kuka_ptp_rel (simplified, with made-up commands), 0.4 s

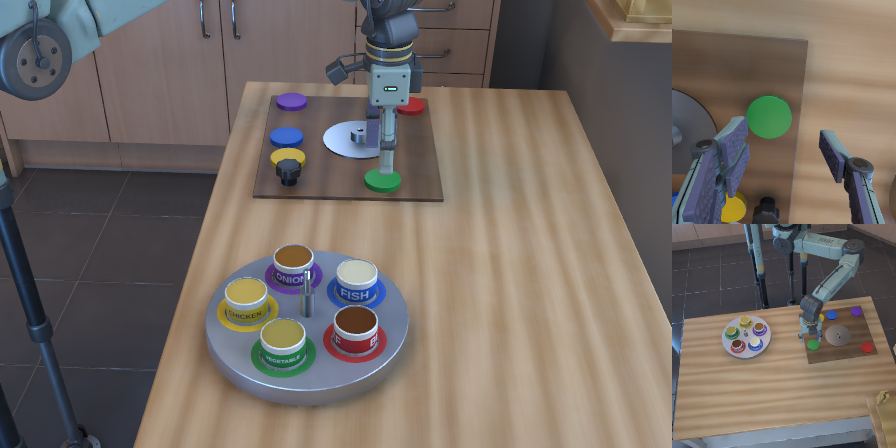R joints -44 101 86 102 -101 -92 -51, 722 -69 78, 0 0 -100, -13 -99 0, 67. Torso joints 617. Camera 478 -1017 659, 15 79 -59, 98 -17 1

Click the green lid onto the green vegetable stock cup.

PTP_REL {A1 -1.36, A2 -1.50, A3 1.19, A4 -0.12, A5 1.71, A6 0.81, A7 1.71}
